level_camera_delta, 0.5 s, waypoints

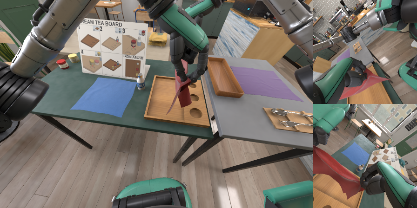R 106 163 414, 1 100 -1, -99 1 13, 0, tips 18 44 122, 24 53 124, 6 46 124, -10 43 56, -22 42 51. L 66 160 220, -1 100 -1, -99 -1 14, 0, tips 16 -56 120, 23 -69 124, 6 -67 124, -10 -43 56, -22 -42 51. Base. Camera 421, 2 77 64, 100 -3 0

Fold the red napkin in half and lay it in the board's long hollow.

R499500500500500500500t498509496i499495498m499496497r500500500l500500500 L499501501500499499500t501497498i500504499m500503499r500500500l501501501 B489471501
